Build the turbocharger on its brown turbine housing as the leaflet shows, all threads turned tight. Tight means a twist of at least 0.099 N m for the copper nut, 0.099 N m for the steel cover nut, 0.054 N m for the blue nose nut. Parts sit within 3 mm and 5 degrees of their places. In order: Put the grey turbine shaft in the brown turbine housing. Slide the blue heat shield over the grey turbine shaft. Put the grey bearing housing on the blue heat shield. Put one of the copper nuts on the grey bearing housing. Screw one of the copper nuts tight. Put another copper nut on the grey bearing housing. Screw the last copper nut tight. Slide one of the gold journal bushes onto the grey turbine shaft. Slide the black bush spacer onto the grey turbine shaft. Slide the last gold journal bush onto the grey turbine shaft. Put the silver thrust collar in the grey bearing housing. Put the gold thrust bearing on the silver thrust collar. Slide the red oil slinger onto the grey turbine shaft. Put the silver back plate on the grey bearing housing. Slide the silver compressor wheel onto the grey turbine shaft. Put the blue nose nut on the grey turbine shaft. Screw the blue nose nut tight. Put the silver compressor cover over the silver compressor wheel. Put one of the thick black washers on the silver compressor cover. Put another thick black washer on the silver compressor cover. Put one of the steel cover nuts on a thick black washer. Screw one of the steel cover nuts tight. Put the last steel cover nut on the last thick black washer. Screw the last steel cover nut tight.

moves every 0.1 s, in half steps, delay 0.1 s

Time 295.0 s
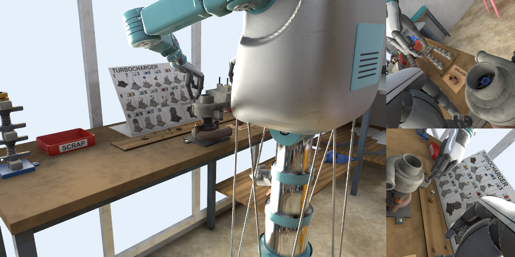C518 R545551577500600500400500502017t515525624i516569626m506544574e638519571 L498560550500600500415500447001t515465624i516442625m507456563e462498472

L502502500
L502506502
L502512502
L502514500
L502514500
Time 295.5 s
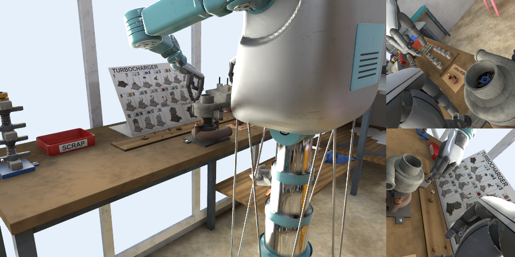C518 R545551577500600500400500502017t515525624i516569626m506544574e638519571 L499562550500600500415500447001t515465624i516442625m507456563e463498472

L500512500
hold
L500502500
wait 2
Lt501496499i501504499
Lt500499500i500500501
Lt500501500i500499500
Lt500502500i500499500
Lt500502500i500498499
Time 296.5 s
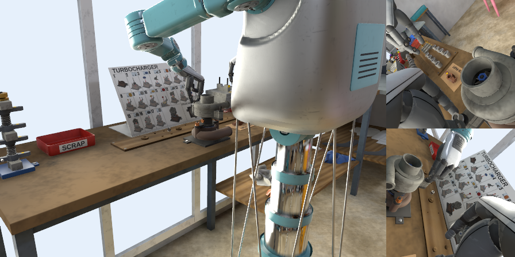C518 R545551577500600500400500502017t515525624i516569626m506544574e638519571 L499564550500600500415500447003t515466624i516440626m507456563e464499472

Lt500503500i499497500
Li499497500
Lm500501503
Li500498500m500501507
Lm500500505
